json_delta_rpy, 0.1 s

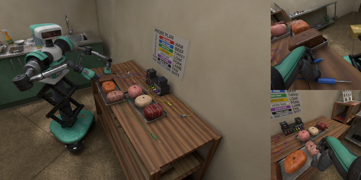R 538 -215 242, 18 56 -81, 94 -35 -3, 11, tips 17 28 106, 17 66 108, 6 44 74, -10 40 66, -21 39 60. L 435 165 -3, -33 -23 -91, -44 90 -6, 11, tips 18 -29 105, 18 -65 107, 6 -43 74, -10 -40 66, -22 -39 59. Base. Camera 1046 -1261 905, -15 81 -57, 98 18 0

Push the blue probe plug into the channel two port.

{"left": {"grip": 0.05, "thumb": {"thumb_x": 0.4, "thumb_y": -2.3, "thumb_z": 0.1}, "index": {"index_x": 0.7, "index_y": 2.2, "index_z": 0.0}}}
